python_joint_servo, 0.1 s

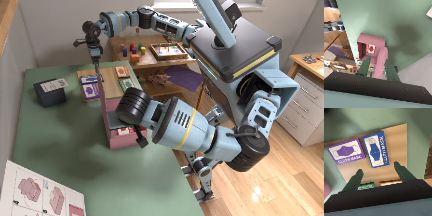R joints 134 47 -110 68 -78 84 -164, 616 -405 96, -1 1 -100, 4 -100 -1, 88. L joints 129 43 -81 77 -63 86 -53, 598 209 228, 0 -52 -85, 100 1 0, 40. Torso joints 338. Base. Camera 709 716 760, -33 -69 -65, -93 35 10
right.servo_j([2.342, 0.821, -1.917, 1.185, -1.354, 1.464, -2.859])
right.gripper.move(0.088)
left.servo_j([2.243, 0.758, -1.406, 1.345, -1.094, 1.502, -0.922])
left.gripper.move(0.040)
torso.move(0.338)
base.move(0.000, 0.000, 0.000)

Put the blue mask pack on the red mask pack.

right.servo_j([2.285, 0.831, -1.919, 1.192, -1.374, 1.406, -2.868])
